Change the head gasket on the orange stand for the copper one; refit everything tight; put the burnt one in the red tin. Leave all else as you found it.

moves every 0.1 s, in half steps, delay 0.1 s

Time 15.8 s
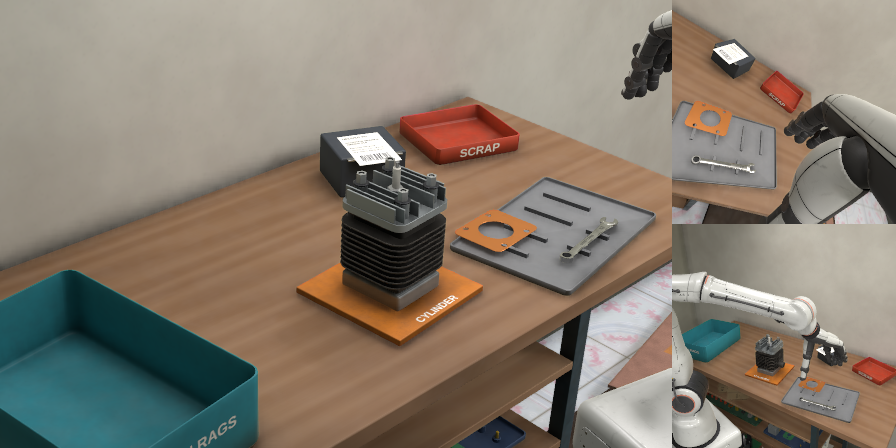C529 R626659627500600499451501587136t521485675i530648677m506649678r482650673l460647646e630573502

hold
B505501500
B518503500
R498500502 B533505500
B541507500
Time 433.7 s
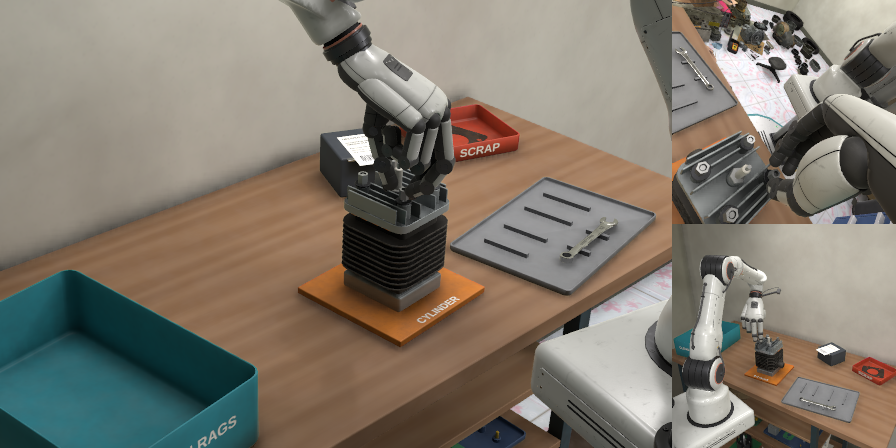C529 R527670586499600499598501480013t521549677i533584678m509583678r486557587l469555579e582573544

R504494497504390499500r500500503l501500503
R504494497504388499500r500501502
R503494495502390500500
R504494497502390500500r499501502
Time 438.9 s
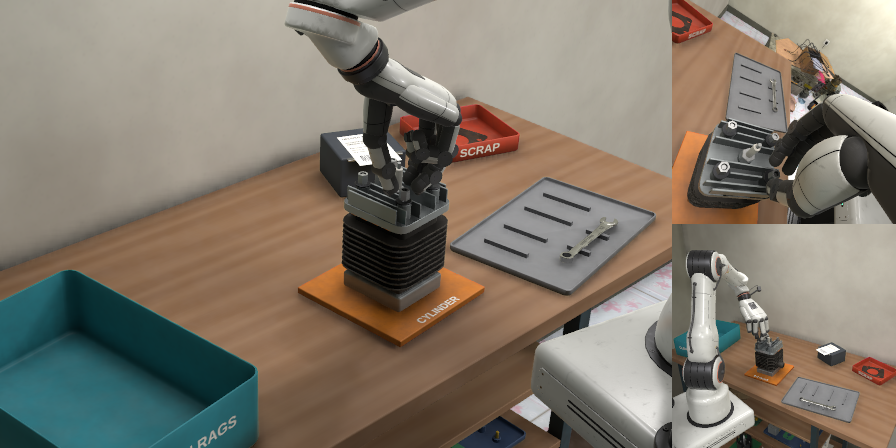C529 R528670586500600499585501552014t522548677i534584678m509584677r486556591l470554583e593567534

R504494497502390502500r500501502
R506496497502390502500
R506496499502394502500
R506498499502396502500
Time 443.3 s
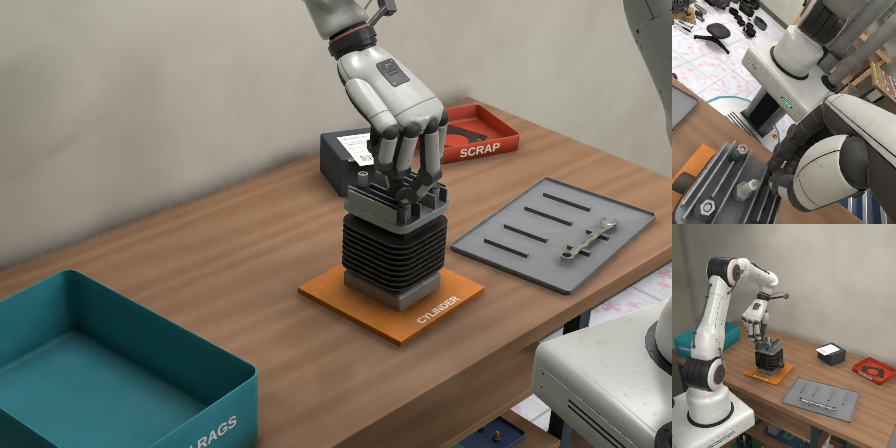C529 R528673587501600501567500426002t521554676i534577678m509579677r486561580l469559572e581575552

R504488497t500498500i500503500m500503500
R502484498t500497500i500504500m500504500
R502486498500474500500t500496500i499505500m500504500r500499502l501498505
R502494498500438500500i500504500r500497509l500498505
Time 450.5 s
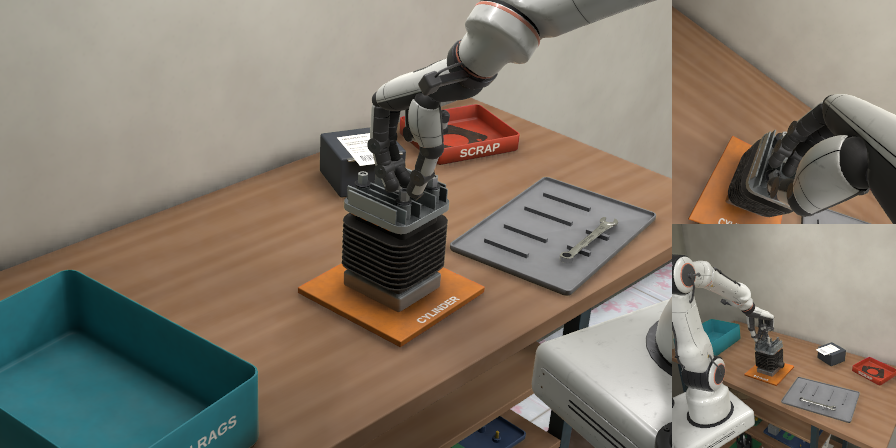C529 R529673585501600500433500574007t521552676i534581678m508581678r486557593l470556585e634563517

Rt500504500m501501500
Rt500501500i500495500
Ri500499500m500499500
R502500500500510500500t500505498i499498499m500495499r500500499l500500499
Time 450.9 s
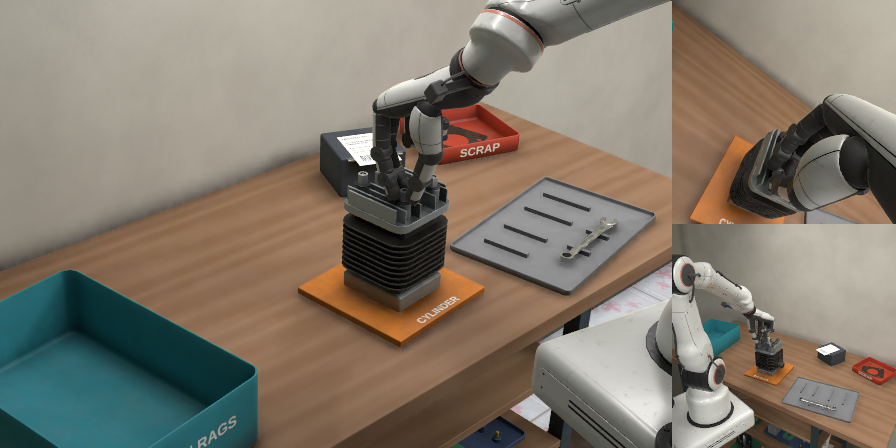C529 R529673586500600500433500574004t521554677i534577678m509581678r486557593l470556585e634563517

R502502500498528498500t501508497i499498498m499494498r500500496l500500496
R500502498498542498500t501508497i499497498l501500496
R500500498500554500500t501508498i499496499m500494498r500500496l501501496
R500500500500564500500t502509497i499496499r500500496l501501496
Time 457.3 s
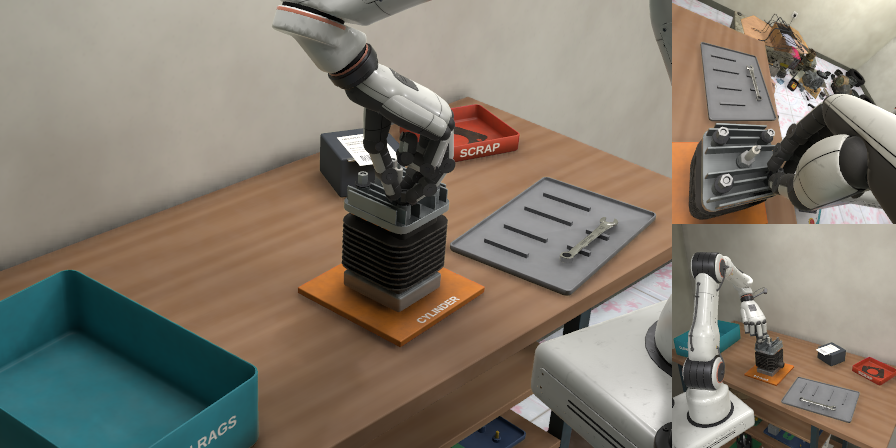C529 R527673587500600501600500501001t521556676i534576677m509579678r486560580l469559572e582573543

R504504499496606503500
R504504499496594503500t500506498i499498499m500498499
R504504499496574503500t500500501i500500501m500500501
R504502497496544503500t500499500i500501500m500501500
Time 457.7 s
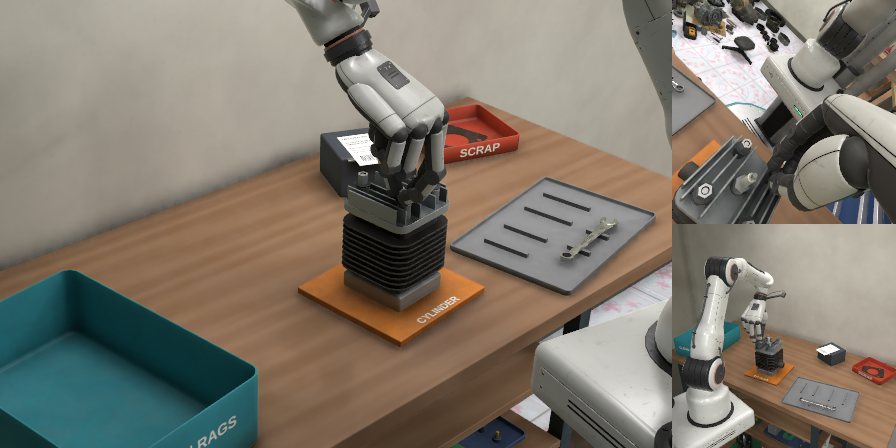C529 R527673587501600502575500434001t521555676i534576677m509579678r486560580l469559572e581575552

R504498497t500499500i500502500m500502500
R502492498t500499499i500503499m500503500
R502484498t500498499i500503500m500504500
R502482498498480502500t501496499i500504500m500504500
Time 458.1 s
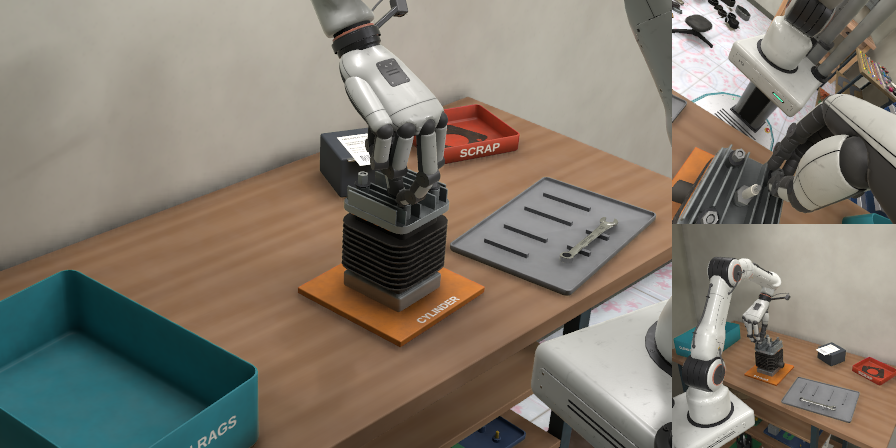C529 R528672587501600500566500425006t521552677i534580678m509581678r486560580l469559572e582575552

R502488498500446500500t500497500
R500494498502416500500i500503500r500499502l501497504
R499496496502400500500r500497509l500498504
R501496496502392500500r500499507l500497508
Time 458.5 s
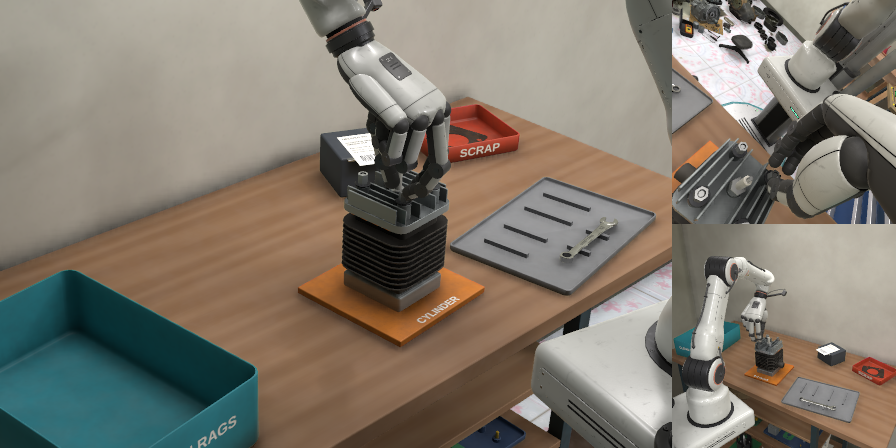C529 R527670587500600500588500453013t521549676i534583678m509584678r486560580l469559573e581574548

R503496495502392498500r500499504l501500505
R503496495502392498500r500500503l501500503
R502496498502390500500r500500503l501500502
R504494497502390500500r500500503l500500502
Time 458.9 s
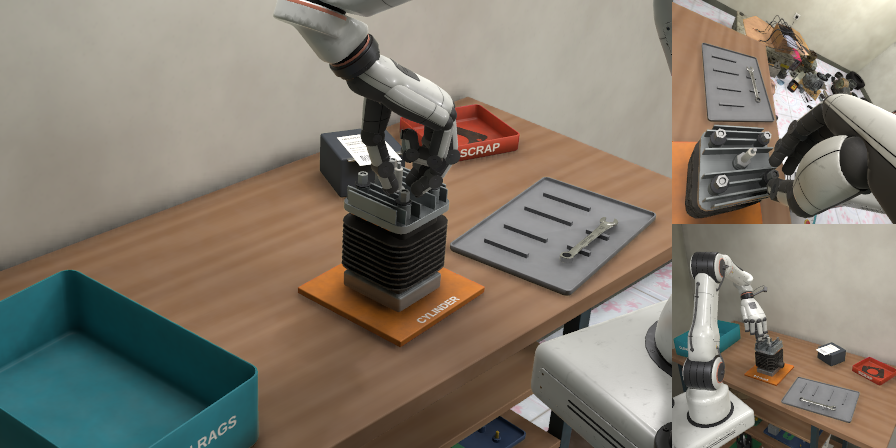C529 R527670586500600500595500531013t521549676i534584678m509585678r486558588l469557580e588569537

R504494497502392500500r500500503l500500502
R504494497502390502500r500500503l501500502
R506496497502392502500
R506496497502394502500r500499502l501499502
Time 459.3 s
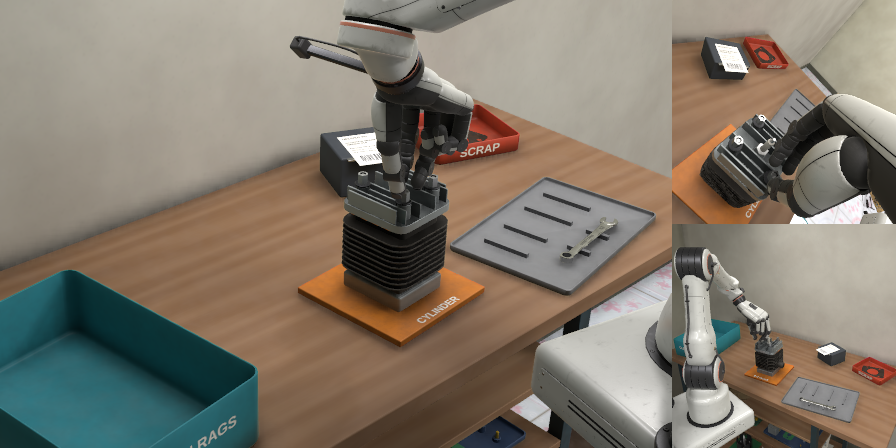C529 R528670586501600499532500595013t521549676i534584678m509585678r486558592l469556583e615562527

R504498497502398502500
R504496499502408502500
R504496501501428504500
R504496501501444504500
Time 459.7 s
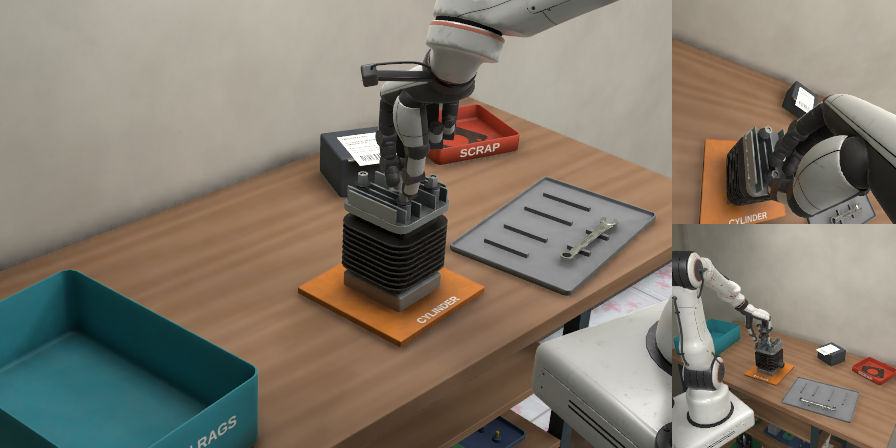C529 R528670585502600500468501595013t521549676i534584678m509585678r486557594l470555584e630562522

R504498501501450504500t500501500m500498500
R502510502501464504500t500505500i500496500m500495500
R501526504500478502500m500495500
R502524502500490502500t500504500i500496500m500494500
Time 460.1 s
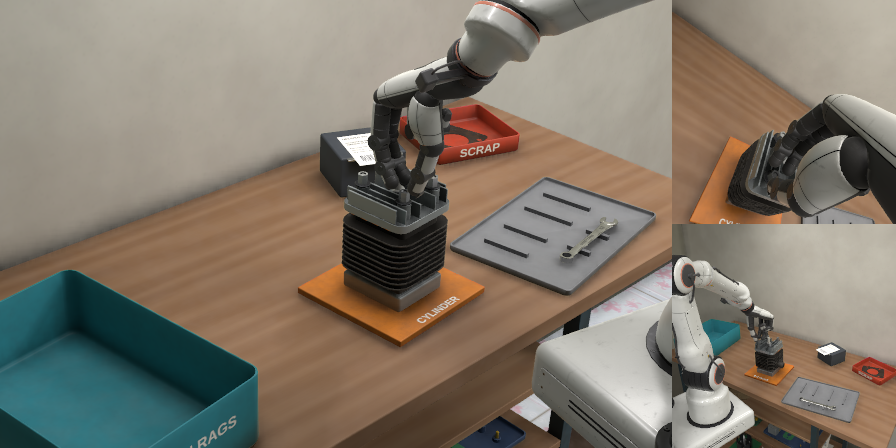C529 R528671585501600500435500576008t521552677i534582678m509581678r486557594l470555585e634563517

R502510502t500504500i500496500m500499500
Rt500499500i500496500
Ri499495500
Rt500501499i499497500m500499499
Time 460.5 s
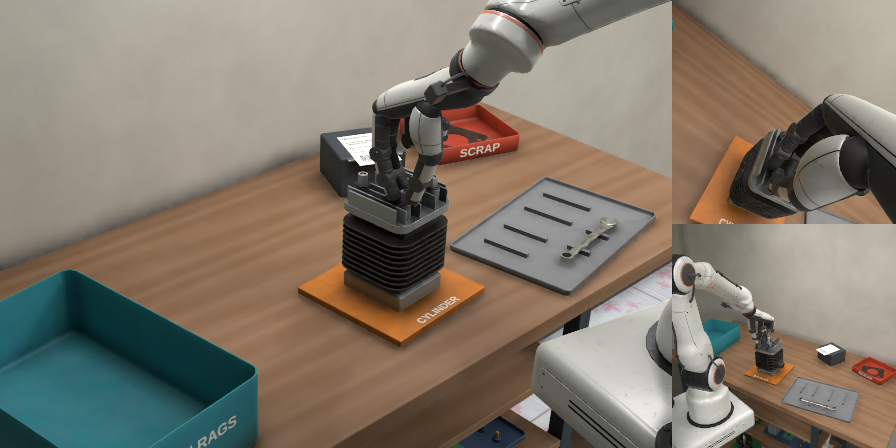C529 R528674586500600500432500574004t521553677i534578678m509580678r486557594l470555585e634563517

Rt501507498i499498499m500496498r500500499l500500499
R502500498500514498500t502517495i498494497m499492497r500500496l500501497
R502500498498532498500t503525491i497490495m499488495l501501496
R500500500500540500500t503528489i497487494m499486493r500500496l501501496
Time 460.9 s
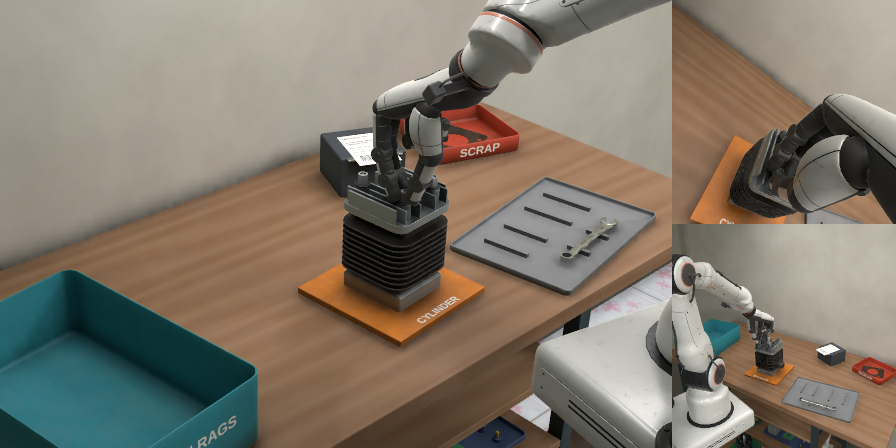C529 R529674586500600500435500576001t521555676i534577678m509579678r486557592l469556583e634563518

R500500500500544500500t504530487i497485493m499485492r500500496l501501496
R500500500498562500500t505534485i496484493m498483491r500500496
R500502500494582503500t505535485m498482490r500501496l501501497
R498502502494596503500m499481490r500501496l500501497
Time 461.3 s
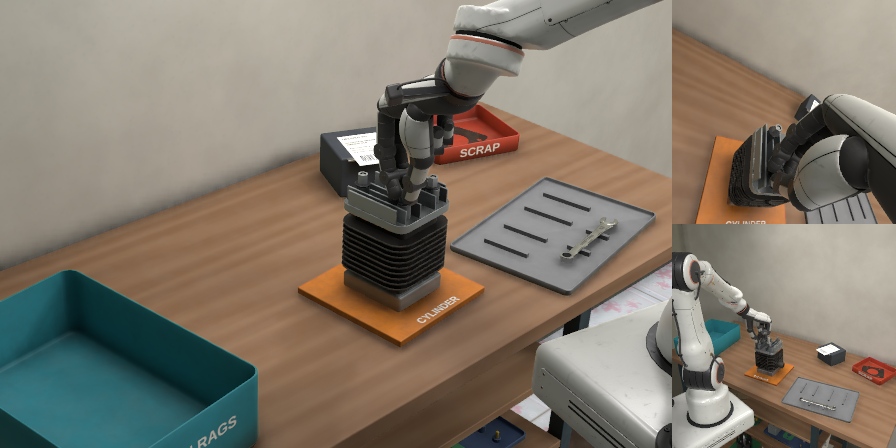C529 R528674585501600502465498594000t521558675i534575677m509578678r486557587l470557578e630562522

R498502502496604501500i496484493m499482491r500501496l500501497
R498502502496608499500
R500504502496610499500m499482490r499501497l500501497
R503504504496606499500
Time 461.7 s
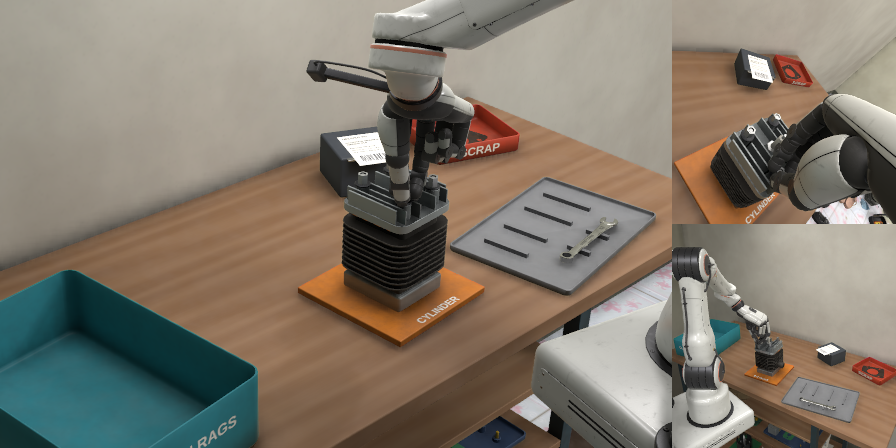C529 R527674585499600502538499592000t520558676i533576677m507577677r486558583l469558575e609563528

R507504505496596499500t507533484m501494496r499502498
R509504505496584499500t507533485m500494497
R509506505498574498500
R511506504498568498500i498491496r500502499
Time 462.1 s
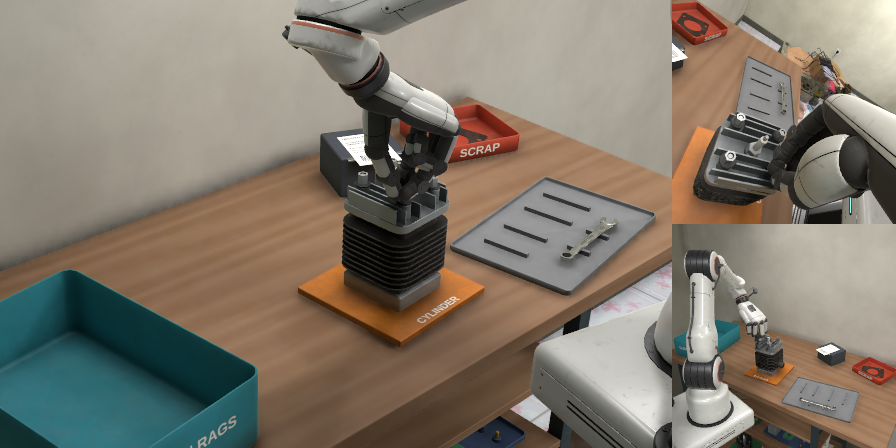C529 R526673586499600501590500544000t521561675i532568674m508568672r485559580l469559573e590568536

R512506502498572500500
R514506502498574500500
R514506502498576498500t505531485m500494497
R514506502498576498500
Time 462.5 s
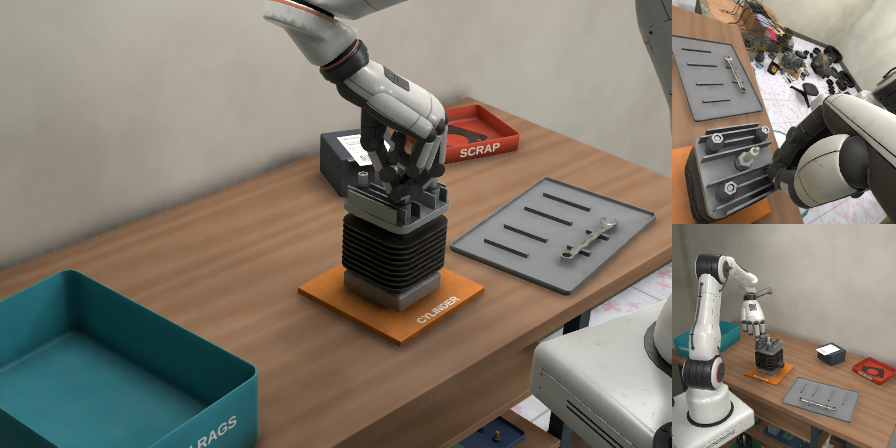C529 R526673586499600501600501493000t521563674i531563672m508566672r486561580l469559572e581573543

R516504501498576500500
R518504499496574501500t506531485m499493496
R518504497496570501500
R517504495498554500500i499497499
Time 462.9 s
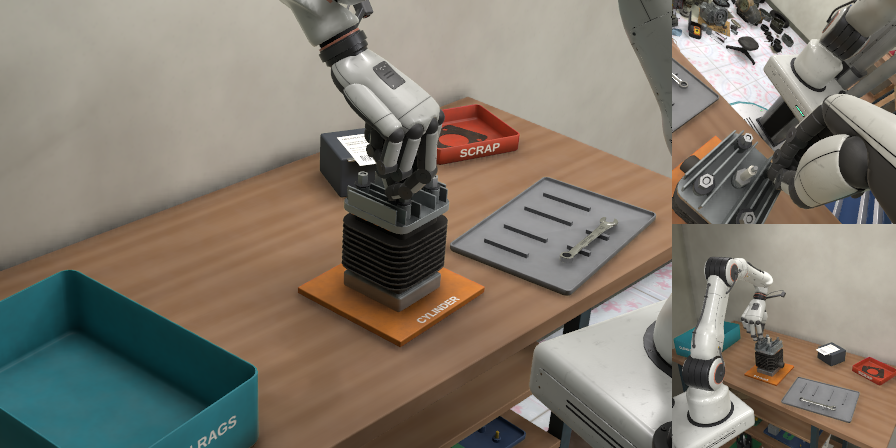C529 R526673587500600501582501442000t519562674i531562672m509567673r486561580l469559572e580576550

R517504493498526500500
hold
R515502491t507532485
R515502491498502498500
